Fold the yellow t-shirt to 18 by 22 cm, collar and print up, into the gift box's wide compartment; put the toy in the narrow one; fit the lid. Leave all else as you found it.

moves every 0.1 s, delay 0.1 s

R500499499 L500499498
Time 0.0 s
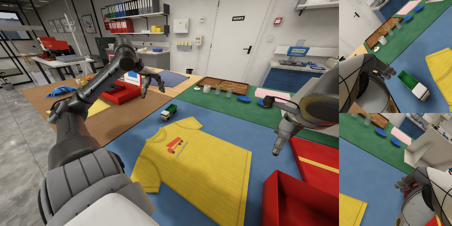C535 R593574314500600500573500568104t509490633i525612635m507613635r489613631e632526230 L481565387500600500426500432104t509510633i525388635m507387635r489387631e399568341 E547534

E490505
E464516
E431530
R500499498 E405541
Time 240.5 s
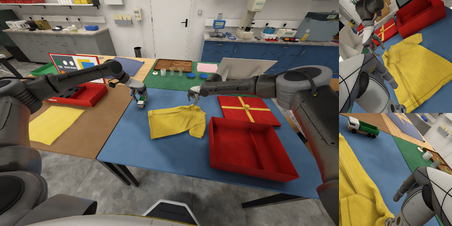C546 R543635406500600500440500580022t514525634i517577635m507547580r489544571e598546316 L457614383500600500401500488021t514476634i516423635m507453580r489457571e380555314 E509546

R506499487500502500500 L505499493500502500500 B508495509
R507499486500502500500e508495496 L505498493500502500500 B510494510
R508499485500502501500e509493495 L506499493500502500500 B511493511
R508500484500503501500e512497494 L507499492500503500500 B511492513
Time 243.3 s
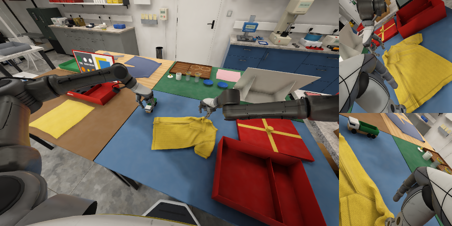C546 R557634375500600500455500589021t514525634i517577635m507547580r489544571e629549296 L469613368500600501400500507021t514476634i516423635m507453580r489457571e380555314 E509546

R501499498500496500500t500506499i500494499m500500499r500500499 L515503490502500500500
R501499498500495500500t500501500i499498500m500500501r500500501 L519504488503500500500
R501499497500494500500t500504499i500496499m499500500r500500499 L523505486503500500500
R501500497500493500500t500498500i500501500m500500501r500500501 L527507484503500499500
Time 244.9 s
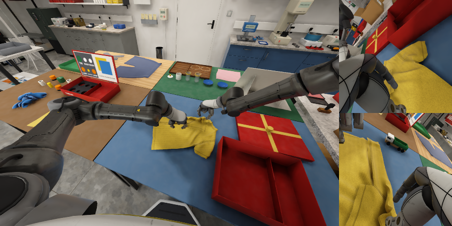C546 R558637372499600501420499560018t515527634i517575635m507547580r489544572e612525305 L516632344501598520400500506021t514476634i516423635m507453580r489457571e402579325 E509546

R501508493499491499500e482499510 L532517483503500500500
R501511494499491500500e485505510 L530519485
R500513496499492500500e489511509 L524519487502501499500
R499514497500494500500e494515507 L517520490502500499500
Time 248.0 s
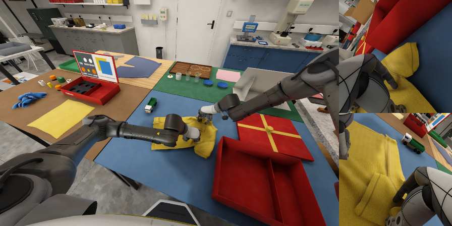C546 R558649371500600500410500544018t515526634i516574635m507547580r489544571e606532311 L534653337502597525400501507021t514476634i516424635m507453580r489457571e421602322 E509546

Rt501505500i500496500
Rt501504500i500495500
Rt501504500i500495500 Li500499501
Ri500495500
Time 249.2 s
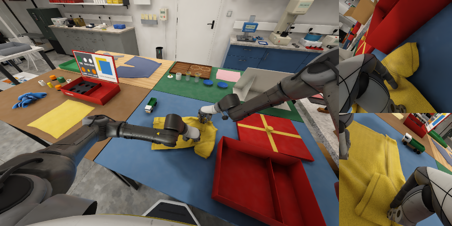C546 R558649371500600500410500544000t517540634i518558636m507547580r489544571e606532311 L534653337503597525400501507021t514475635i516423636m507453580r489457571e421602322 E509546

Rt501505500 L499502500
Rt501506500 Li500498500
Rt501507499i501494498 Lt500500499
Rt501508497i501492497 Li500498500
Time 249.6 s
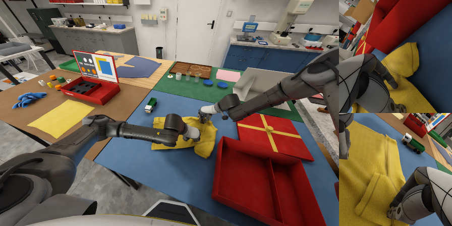C546 R558649371500600500410500544000t517542636i518558636m507547580r489544571e606532311 L534653337502597525400501507021t514475635i516423635m507453580r489457571e420602322 E509546

Rt502515495i503485495m500500497r500500497
Rt503520492i504478491
Rt502521492m500500496r500500497 Lt500501500
Rt503521492m500500497r500500497
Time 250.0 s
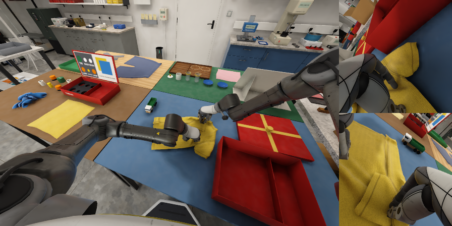C546 R558649371500600500410500544000t517542635i518557636m507547577r489544569e606532311 L534653337502597525400501507021t514475634i516423635m507453580r489457571e420602322 E509546

Rt503521492m500500497r500500497
Rt503521492m500500497r500500497
Rt503521492m500500497r500501497 L499503499
Rt503521492m500500497r500501497
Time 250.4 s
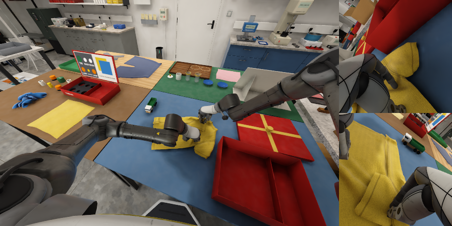C546 R558649371500600500410500544000t517542635i518557636m507547573r489544564e606532311 L534653337503597525400501507022t514476634i516423635m507453580r489457571e420602322 E509546

Rt503521492m500500497r500501497 L499502500
Rt503521492m500500497
Rt503521492m500501497r500501498
Rt503521492
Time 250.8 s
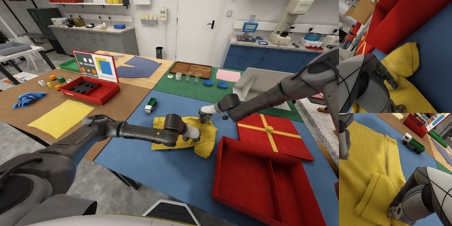C546 R558649371500600500410500544000t517542635i518557636m507547569r489545562e606532311 L534653337503597525400501507022t514476634i516423635m507453580r489457571e420602322 E509546

Rt503521492r500501499
Rt503521492 Li499498501
Rt503521492
Rt503521492
Rt503521492
R500499500t503521492 Li500498500
R501499502t503521492
R503499505t503521492e496504503
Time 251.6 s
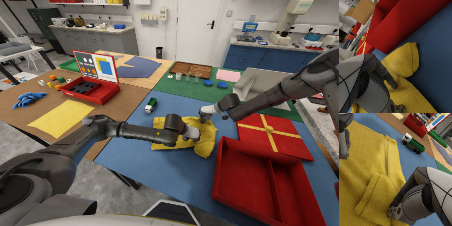C546 R558649371500600500410500544000t517542635i518557636m507548568r489546560e605532311 L534653337503597525400501507022t514476634i516423636m507453580r489457571e420602322 E509546

R504500508t503521492e495507504
R505500510t503521492e494507504 Li501499500
R506500511t503521492e495509504 Lt500500501
R507499511t503521492e498511503 L499502499
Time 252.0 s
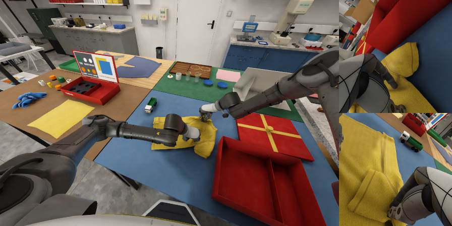C546 R560649375500600500410500544000t517542635i518557636m507548568r489546560e604534312 L534653337503597525400501507022t514476634i516422635m507453580r489457571e420602322 E509546

R507500511t503521492e497511503
R507500511t503521492e496510503
R507500511t503521492e498512502
R507500511t503521492e500514501
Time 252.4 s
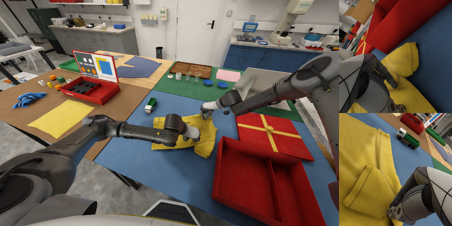C546 R563650381500600500410500544000t517542635i518557636m507548568r489546560e604537313 L534653337502597525400500507022t514475635i516422635m507453580r489457571e420602322 E509546

R507500511t503521492 Lt500500499i500500501
R507500510t503521492
R505500507t503521492e498512502
R503500504t503521492 Li501500500
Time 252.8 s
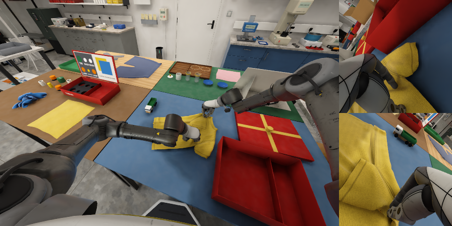C546 R566650386500600500410500544000t517542635i518557636m507548568r489546560e603542314 L534653337502597525400501507021t514475634i516423636m507453580r489457571e420602321 E509546

R502500502t503521492
Rt503521492
R500499499t503521492
Rt503521492 Li500500499
R500499500t503521492
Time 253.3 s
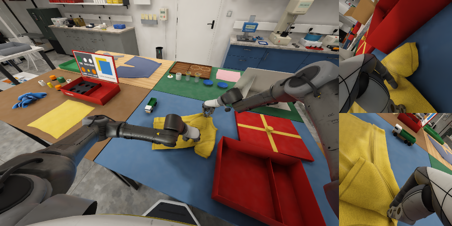C546 R567650387500600500410500544000t517542635i518557636m507548568r489546560e604543314 L534653337503597525400501507021t514475634i516423635m507453580r489457571e420602321 E509546

R501499501t503521492
R502500503t503521492e500510500 Lt500499500i501501500
R502500504t503521492 L499502499t500495500i501506500m500500499r500499498
R502500504t503521492 Lt500490499i501510499m500500496r500500497
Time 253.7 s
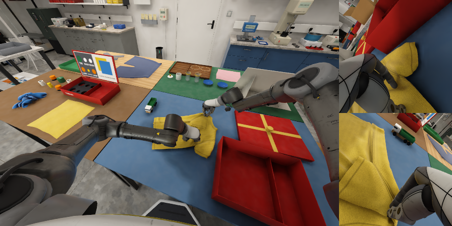C546 R568650388500600500410500544000t517542635i518557636m507548568r489546560e604544314 L534653337502597525400501507021t514475634i516422635m507453580r489457571e420602321 E509546

R502499504501501500500t503521492 Lt500491498r500500497
R502500503t503521492e501510500 L499503499t500494499m500500497r500500497
Rt503521492 Lt499499500i500502500m500500497r500500497
Rt503521492 Lt499502501i500499501m500500497r500500497
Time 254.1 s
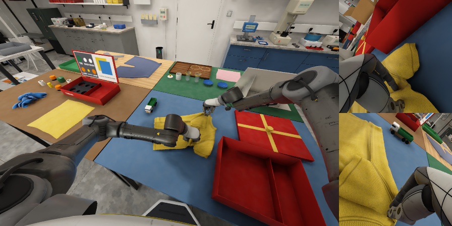C546 R569651390500600501411500545000t517542635i518557636m507548568r489546560e604546313 L534653337502597525400501507009t516467633i517430634m507453575r489456567e421602321 E509546

Rt503521492 Lr500499498
Rt503521492 Lm499500500r500499500
R499497499t502520493i503481492 Lm500500502r500499502
R500491499t501510496i502491496m500499503r500499503e501501500 Lm500500503r500500503
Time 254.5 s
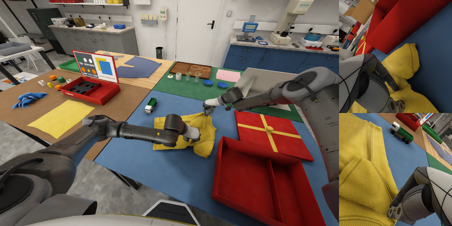C546 R569651390500600501411500545000t517542635i518557636m507548568r489546560e604547313 L534653337502597525400501507010t516467633i517430635m507453573r489456565e421602321 E509546

R500484499t499494499i497511501m500498508r500497507e504496498 Lm500500503
R500478498499499500500t498485499i495517500m500499507r500497508e505491496 Lt500502501i500498501m500500503r500501502
R499475496499500500500t497483500i496519499m500500507r500498507e507489495
R501475494t498489500i498510499m500501505r500500505e509488494 Lm500500502r500500502
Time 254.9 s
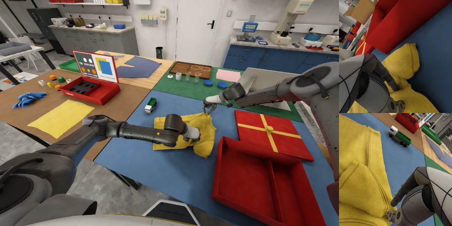C546 R569643389500600500410500544007t516534634i518567636m507547575r489543568e607543312 L534653337502597525400501507010t516468634i517430635m507453577r489456568e420602321 E509546

R501475491499502500500i499504500m500500502e510486493 Li500499500
R502475487500503500500t500500501m500500502e515485489 L499502499t500501500r500500501
R503478484500502501500t500501500e516486487
R503482486t500501500e513491489 Lm500500501
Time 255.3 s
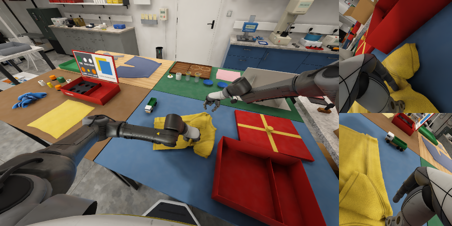C546 R570632385501600501412500548018t515527635i516575636m507547579r489543572e613535307 L534653337502597525400500507010t516468634i517430635m507453578r489456570e420602321 E509546

R502488489499501500500i500499500e509495492
R501494493 L499503500
R499497498
hold
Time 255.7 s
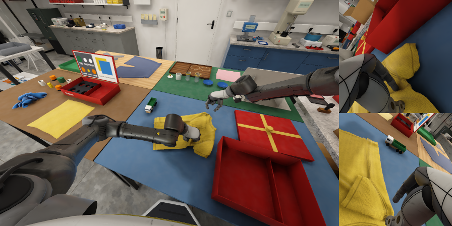C546 R570628381500600500413500549016t515528634i516574636m507547580r489543572e618531303 L534653337502597525400500507010t516468634i517430634m507453579r489456570e420602322 E509546

L499502499
R499499498 L498500499
R498498495500502500500 L497494499499497500500t500502501i500498501r500500501
R497497492500504500500 L495485499498495500500t499504501i499497501m499500501
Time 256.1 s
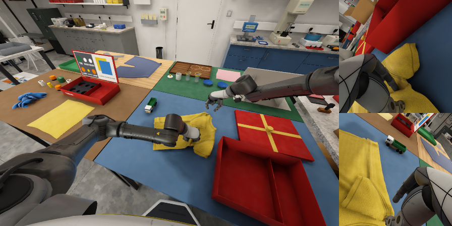C546 R570628381500600500413500549016t515528634i516574636m507547580r489543572e618531303 L533652336502597525400500506011t515468634i517429635m507453579r489456570e420602321 E509546

R497496489500505500500 L493477499498493500500r500500501
R496495486500506500500 L491475500497491501500i500499500
R495495484501508500500 L489480500497490500500
R495495482501509500500 L487487499497488499500
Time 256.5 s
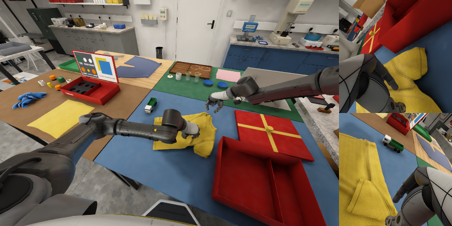C546 R569627376500600500417500556016t515528634i516574636m507547580r489543572e620528300 L530643337499598521400500494015t515472635i516427636m506453580r489456571e418599322 E509546

R494496479500510500500 L484491499497486499500
R492496478500511500500 L482493499498484499500
R492497477500512500500 L481495498498484499500
R492497476500512500500 L479496498498484498500
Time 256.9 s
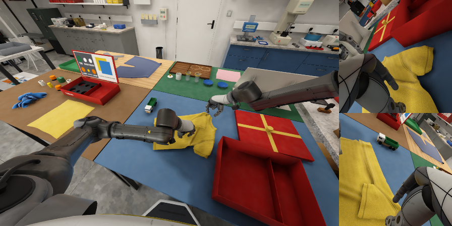C546 R566626367500600500428500569016t515528634i516574636m507547580r489543572e624522295 L523640336497599516404502472016t515472635i517427635m506453580r489456571e414602319 E509546

R492497476500512500500 L478496499498483498500
R492498476499512500500 L478496498498483499500
R492499477499512500500 L478496498498483499500
R492499477500512500500 L478497498497483499500
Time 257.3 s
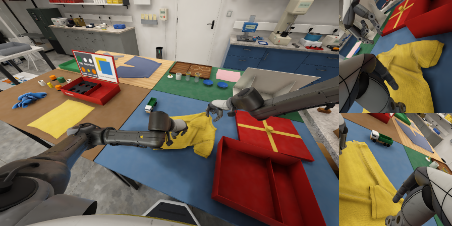C546 R563625357500600500442500582016t515528634i516574636m507547580r489543572e625517292 L513638336497599512414503449016t515472635i517427635m506453580r489456571e408607313 E509546

R491500477500512499500 L478498497497483499500
R490501476500512498500e499500501 L477498497498483499500
R489501474501511497500e501506502 L478498498498483499500
R489502473501511497500e502510503 L479498497498483499500
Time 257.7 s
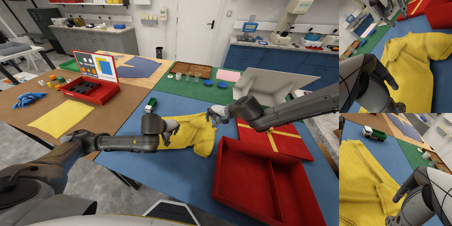C546 R560625347501600500458500591016t515528634i516574636m507547580r489543572e626515291 L504637335497600506431503428016t515472635i517427635m506453580r489456571e403611307 E509546

R488504473500512497500e502517506 L480499496498483499500
R488506473500512497500e501523508 L481499497498483499500
R488507474501511497500e498524511 L482499497498483499500
R489509475501511497500 L484500496498483499500e499507492
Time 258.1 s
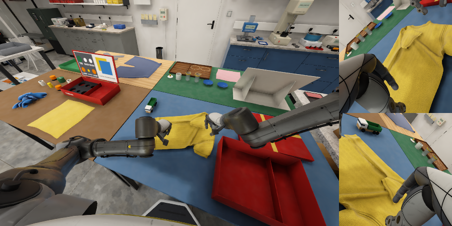C546 R555627336505600501476501597016t515528634i516574636m507547580r489543572e627522292 L495637334499600502452501412016t515472635i517427635m506453580r489456571e400615301 E509546

R490509476500512497500 L485500496498483499500
R491510478500512497500 L485502495499483500500
R492511481501512497500e477512523 L486504494500483500500
R494513484501511497500e467503526 L487506494500483501500
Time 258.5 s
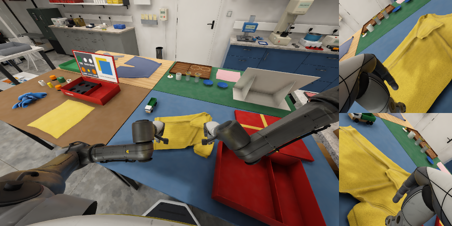C546 R551632325509600500496500600016t515528634i516574636m507547580r489543572e620531302 L487638332501600500480500402016t515472635i517427635m506453580r489456571e400620295 E509546

R496515488500507498500e480511517 L488509495500484501500
R498518491500504498500e495527508 L490512495500484501500
R500522492500502499500e504536502 L494513496500485501500
R500525493e509540498 L497513497500488501500
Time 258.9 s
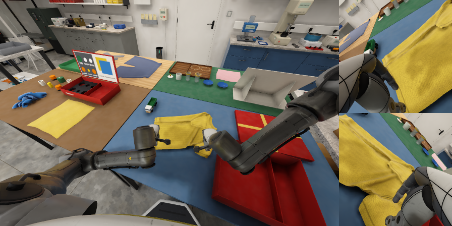C546 R550639321512599500504500600016t515528634i516574636m507547580r489543572e615537306 L483642330501600500502500400016t515472635i517427635m506453580r489456571e403624291 E509546

R500524495e509539494 L499515498500493501500e505505495
R500521496e508533493 L499518499500497500500e499504493
R500517498 L499518499500499500500
R500512498 L500515499
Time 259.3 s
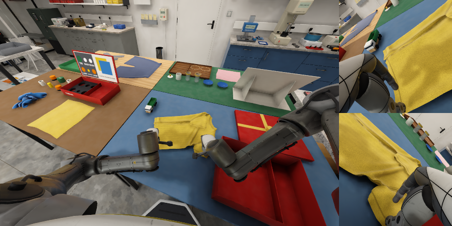C546 R550649320512599499504500600016t515528634i516574636m507547580r489543572e618553305 L482649330500600499511499401016t515472635i517427635m506453580r489456571e404627287 E509546

L500508499
R500501499
hold
Li499499500
L500500499
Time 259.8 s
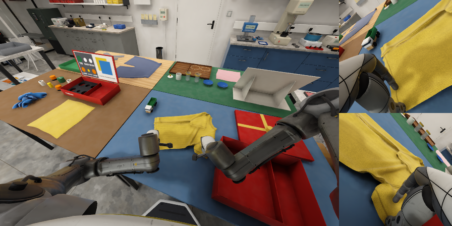C546 R550651320512599500504500600016t515528634i516574636m507547580r489543572e619557304 L482652330500600500511500401016t515472635i517427635m506453580r489456571e403628285 E509546

R500500499 L500501499
L500502499
hold
R500500499 L500502499i500498500
Lt500501499
R500500499
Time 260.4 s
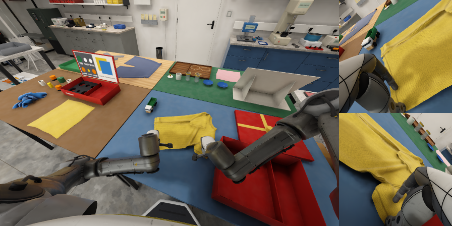C546 R550652320512599500504500600016t515528634i516574636m507547580r489543572e619557305 L483652330500600500511500401016t515472635i516427635m506453580r489456571e403628285 E509546

Li499498501
R500500500 Li499497501
R500501500 Lt500496500i500502500
Lt501492499i501506499m500500497r500500497
Lt500494499i501505499
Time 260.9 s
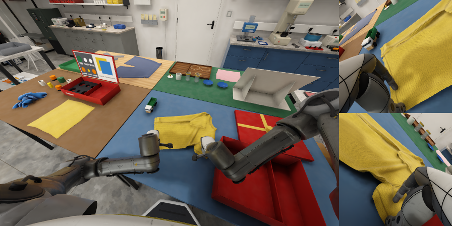C546 R550652320512599500504500600016t515528634i516574636m507547580r489543572e619557305 L483652330500600500511500401014t515471634i516427635m506453580r489456571e403628285 E509546

Lt500497500m500500496r500500497
Li500500501m500500497r500500497
Lt499502501i499498501r500499497
Lt499501500i499499500m500499499r500499499
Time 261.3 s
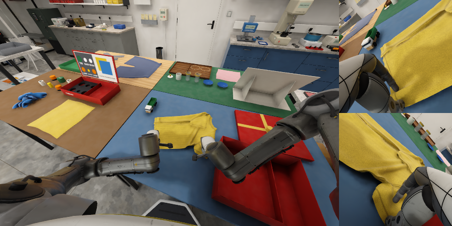C546 R550652320512599500504500600016t515528634i516574636m507547580r489543572e619558304 L483652330500600500511500401008t516467634i517431635m506453575r489456567e403628285 E509546

Rt500501500i499498500 Lt500498500i500501500m500499501r500500501
Rt501505500i500495500 L499502499t501489497i501510497
R500500501i500495500 L499502500t502479494i503519494m500500499r500500499
Rt501505500i501494500 L499502501t502475490i504525490m500500497r500500497
R500501501t501504500i501494500 Lt501481492
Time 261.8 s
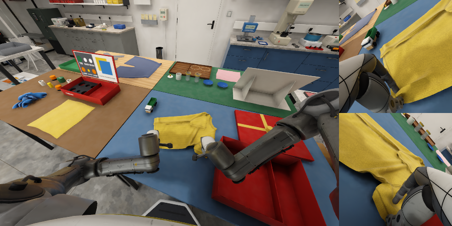C546 R550652320512599500504500600011t515531634i516570636m507547580r489543572e619557304 L482653330500600500511500401000t517458631i518440632m507453575r489456567e403628285 E509546

R500501502t501504500i501494500 L500501501t501481492m500500497r500499497
Rt501504500i501494500 L500501502t501481492i503519492m500500497r500499497
R500500501t501504500i501494500 L499501502t502480492m500500497
R500501501t501504500i501494500 L499502502t502480491i501520491m500499497r500499498
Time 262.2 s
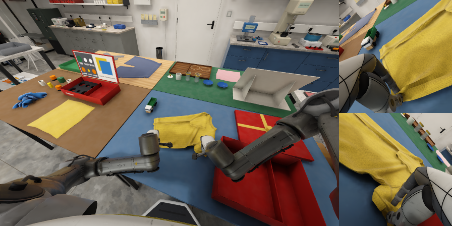C546 R550652321512599500504499600003t516536634i517564636m507547580r489543572e619557305 L482653331500600500511500401000t518457631i521441633m507452571r489455562e403628286 E509546

R500501501t500504500i500494499 L500501502t501481491i492514493
R500501501t501504500i501494499 Lt501480491i494517492
R500501502t501504500i501494499 L499502502t502478491i502520491
R500501501t501505500 Lt502478491
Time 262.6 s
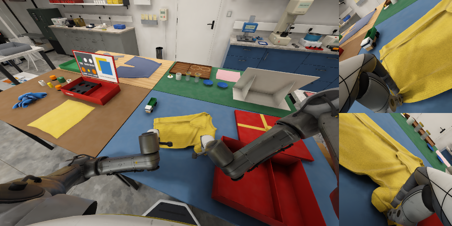C546 R550652322512599500504500600000t517540635i518558636m507547580r489543572e619557305 L482653332500600500511500401000t517457632i518442633m507452568r489454560e403628286 E509546

Rt501507500i500495499 L499502501t502477490i502521490
R500501500t501508498i501493498r500500499 Lt502476490i504521490
Rt502520492i503481492m500500497r500500497 Lt502475490
Rt504531486i506471486 Lt502475489
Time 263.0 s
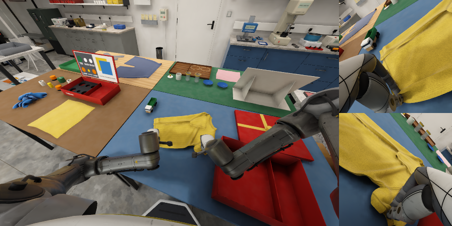C546 R550652323512599500504500600000t517540636i518556636m507547580r489543571e619557305 L482653333500600500511500401000t517458633i519443633m507452568r489454560e403628286 E509546

Rt504534484i505468483m500500496r500500497 Lt503475489i504522489
Rt504534485m500500497r500500497 Lt503475489
Rt504534485m500500497r500500497 Lt503475489
Rt504534485m500500497r500500497 Lt502475489
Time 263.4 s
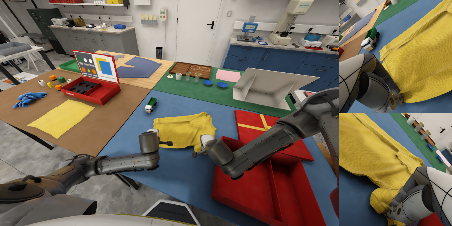C546 R550652323512599500504500600000t517541635i519555636m507547576r489543567e619557305 L482653333500600500511500401000t517457633i518443633m507452568r489454560e403628286 E509546

Rt504534485m500500497r500501497 Lt502475488
Rt504534485m500500497r500501497 Lt502475488
Rt504534485m500500497r500501497 Lt502475488
Rt504534485m500500497 Lt502475489
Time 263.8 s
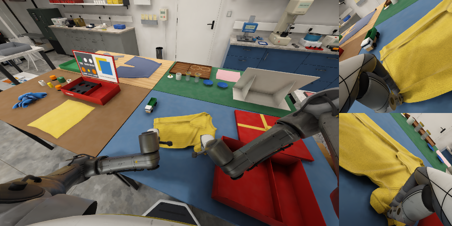C546 R550652323512599500504500600000t517541635i519555636m507547572r489544564e619557305 L482653333500600500511500401000t517457633i518443633m507452568r489454560e403628286 E509546

Rt504534485m500501497r500501498 Lt502475489
Rt504534485 Lt502475489
Rt504534485m500501499r500502499 Lt502476489
Rt504534485 Lt502475489
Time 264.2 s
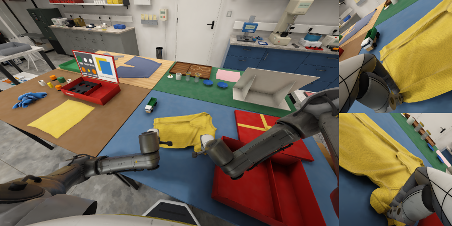C546 R550652323512599500504500600000t517541635i519555636m507548568r489546560e619557305 L482653333500600500511500401000t518456633i518442633m507452568r489454560e403628286 E509546

Rt504534485 Lt502475489
Rt504534485 Lt502475489
Rt504534485 Lt502476489
Rt504534485 Lt502475489
Rt504534485 Lt502475489
Rt504533485 Lt502475489
Rt504533485 Lt502475489
Rt504534485 Lt503475489i505523489
Rt504534485 Lt503475488
Rt504534485 Lt503475489
Rt504533485 Lt503475488
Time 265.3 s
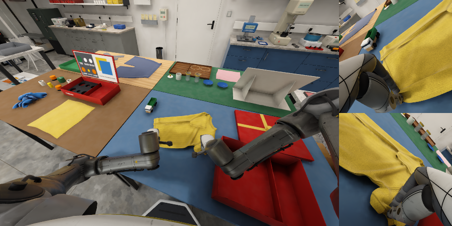C546 R550652323512599500504500600000t517541635i519555636m507548568r489547560e619557305 L482653333500600500511500401000t517456633i518443634m507452568r489454560e403628286 E509546

Rt504534485 Lt503475488
Rt504534485 Lt503475488i505523489
Rt504534485 Lt503475488
Rt504533485 Lt503474488
Rt504533485 Lt503474488
Rt504534485 Lt503474488
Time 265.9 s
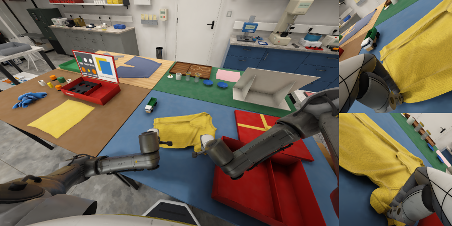C546 R550652323512599500504500600000t517541635i519555636m507548568r489547560e619557305 L482653333500600500511500401000t517457633i518443634m507452568r489454560e403628286 E509546

Rt504534485 Lt503474488
Rt504534485 Lt503474488
Rt504534485 Lt503474488
Rt504533485 Lt503474488
Rt504533485 Lt503474488
R500499499t504534485 L499502499t503474488
R500497499t504534485 L499501499t503474488
R499493500t504534485 L499499499t503474488
R499489501500499500500t504534485 L499497500t503474488
R499486503500499501500t504533485 L499495501t503474488
